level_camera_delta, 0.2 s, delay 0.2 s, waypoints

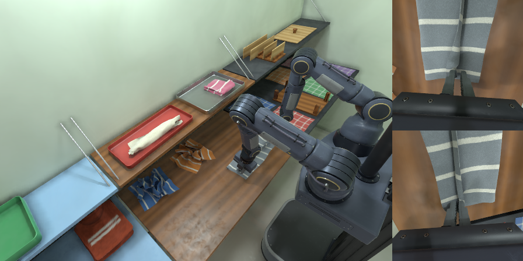R 371 990 925, -14 98 14, -68 -20 70, 5. L 148 989 707, -14 98 14, 68 20 -70, 12. Base. Camera 1013, -7 69 73, 100 10 0

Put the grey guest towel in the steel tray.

R508498493496500496524 L510499491495500494517 B500499500
